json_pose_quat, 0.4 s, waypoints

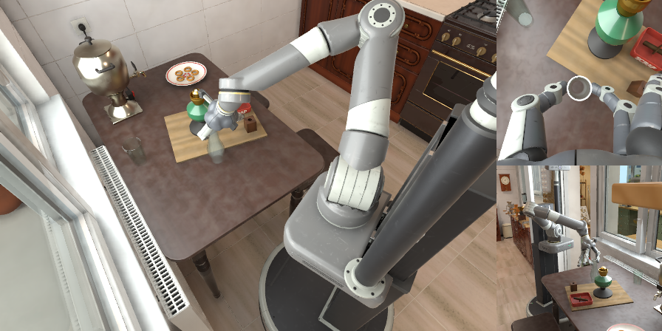R 585 -49 917, 50 -5 -86, -8 -100 1, 36, tips 0 -31 176, 30 122 160, 0 28 178, -30 124 157. Base. Camera 1 469 1656, 40 -48 -78, -81 -59 -5
{"arm": {"position": [0.585, -0.049, 0.917], "rotation": [0.014, 0.965, -0.038, 0.260], "gripper": 0.036, "thumb": [0.000, -0.031, 0.176], "index": [0.030, 0.122, 0.160], "middle": [0.000, 0.028, 0.178], "ring": [-0.030, 0.124, 0.157]}, "base": [0.000, 0.000, 0.000]}

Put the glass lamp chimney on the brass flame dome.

{"arm": {"position": [0.586, -0.050, 0.951], "rotation": [0.013, 0.965, -0.038, 0.260], "gripper": 0.018, "thumb": [0.000, -0.007, 0.167], "index": [0.030, 0.111, 0.168], "middle": [0.000, -0.009, 0.162], "ring": [-0.030, 0.112, 0.167]}}
